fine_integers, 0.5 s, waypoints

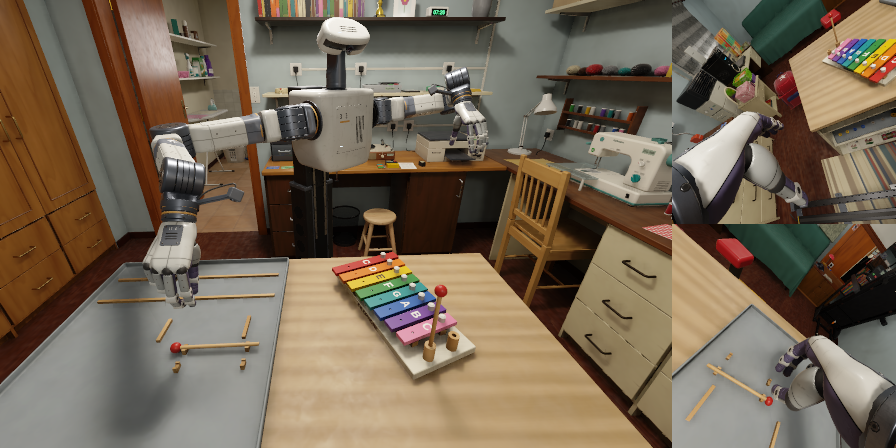R 376 -701 158, -2 -2 -100, 77 -64 0, 19, tips 15 30 124, 24 64 126, 7 64 125, -10 40 66, -22 39 59. L 450 201 309, 0 0 -100, -88 48 0, 96, tips 15 12 123, 21 -106 124, 4 -106 125, -13 -107 122, -28 -104 102. Base. Camera 894 -810 533, -65 62 -45, 69 72 -1
37616,-70064,15812,28340,13248,-477,1921,1540,2985,12430,2372,6378,12555,664,6433,12484,-994,4030,6580,-2173,3904,5944,45006,20052,30865,-16047,26984,8,9600,1506,1198,12309,2110,-10565,12424,396,-10618,12530,-1255,-10691,12154,-2815,-10437,10222,0,0,0

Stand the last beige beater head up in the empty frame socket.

36896,-70847,3424,28566,13071,-17,1903,1546,2964,12433,2377,6394,12560,667,6448,12491,-995,4030,6586,-2152,3906,5954,45046,20060,30864,-16047,26983,13,9600,1502,1196,12309,2112,-10564,12424,396,-10617,12531,-1257,-10692,12154,-2817,-10436,10223,-7,-7,-1
